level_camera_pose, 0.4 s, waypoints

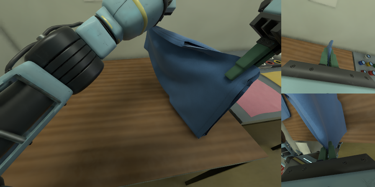R 204 140 197, -45 89 -7, 88 46 15, 4. L 44 105 554, -13 57 81, 99 1 16, 6. Base. Head 8 45. Camera 382, 0 71 71, 100 0 0
R551535299455589493588546515004 L511526389487557581599501516006 B500500500 E500500

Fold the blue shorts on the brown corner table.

R552534299454588493587547515000 L511526389486556582599501516004
